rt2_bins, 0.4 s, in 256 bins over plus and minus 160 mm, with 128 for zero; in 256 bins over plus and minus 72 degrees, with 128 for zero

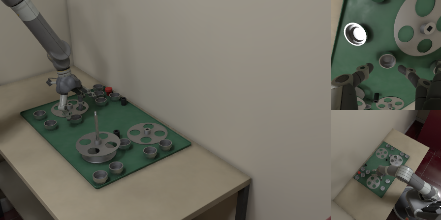R 501 279 70, 14 -6 -99, 51 86 2, 66, tips 0 -46 176, 30 125 157, 0 43 178, -30 125 157. Base. Camera 653 -1401 999, 13 86 -49, 99 -15 0

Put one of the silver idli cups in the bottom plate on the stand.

0 127 132 124 128 128 129 143 128 128 128 128 128 128 128 128 128 128 128 128 128 128 128
